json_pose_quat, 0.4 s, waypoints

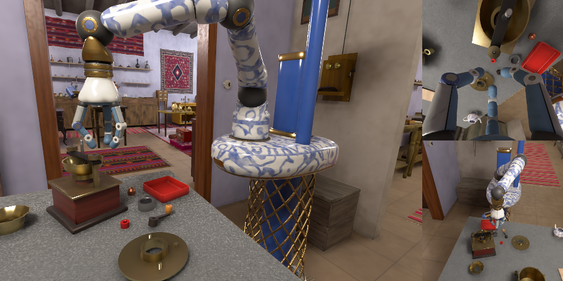R 579 61 1011, -1 1 -100, -99 -16 0, 35, tips 0 -26 147, 22 13 146, -22 13 147. Base. Camera 641 644 1140, -52 -83 -22, -85 53 4
{"arm": {"position": [0.579, 0.061, 1.011], "rotation": [0.003, -0.760, 0.650, 0.007], "gripper": 0.035, "thumb": [0.000, -0.026, 0.147], "index": [0.022, 0.013, 0.146], "middle": [-0.022, 0.013, 0.147]}, "base": [0.000, 0.000, 0.000]}

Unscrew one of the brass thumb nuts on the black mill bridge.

{"arm": {"position": [0.603, 0.027, 0.998], "rotation": [0.003, -0.599, 0.800, 0.009], "gripper": 0.036, "index": [0.023, 0.013, 0.147], "middle": [-0.023, 0.013, 0.147]}}
